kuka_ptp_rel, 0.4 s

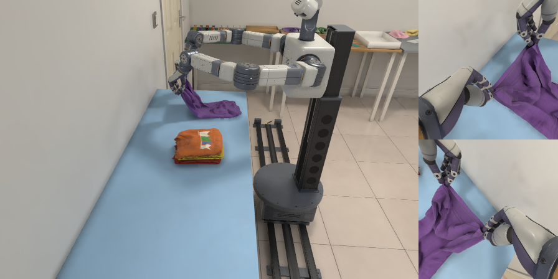R joints 89 37 -82 79 84 -66 25, 665 -140 172, -16 12 -98, 93 36 -10, 0, tips 15 43 124, 21 54 126, 4 53 125, -12 48 121, -27 50 109. L joints 97 25 -95 72 93 -58 25, 675 58 171, -16 -11 -98, -90 43 10, 0, tips 15 -42 124, 22 -55 126, 4 -53 125, -12 -48 121, -27 -49 109. Torso joints 608. Base. Camera 552 1505 816, -2 -84 -55, -100 1 1

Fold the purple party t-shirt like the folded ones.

R: PTP_REL {A1 -3.41, A2 -4.60, A3 -0.02, A4 -9.62, A5 -1.01, A6 3.69, A7 -4.53}
L: PTP_REL {A1 -4.99, A2 -5.53, A3 1.55, A4 -12.58, A5 1.09, A6 1.98, A7 -9.13}
